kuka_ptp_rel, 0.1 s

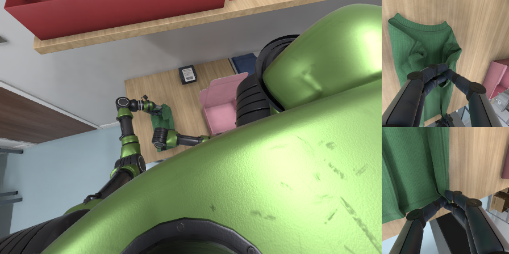R joints -49 -12 111 5 -85 159, 267 -23 842, -15 -41 -90, -30 -85 43, 0, tips 0 -4 146, 12 5 148, -12 2 146. L joints -15 18 71 67 -93 87, 501 -65 876, -15 -43 -89, -30 -84 45, 0, tips 0 7 146, 12 -5 146, -12 -4 147. Torso joints 693. Base. Camera 76 -29 1670, 26 -18 -95, -56 -83 0

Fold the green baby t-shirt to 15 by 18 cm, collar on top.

R: PTP_REL {A1 -0.70, A2 1.07, A3 -1.60, A4 -0.83, A5 -0.73, A6 0.61}
L: PTP_REL {A1 1.02, A2 0.61, A3 -2.73, A4 1.36, A5 -0.45, A6 -2.19}
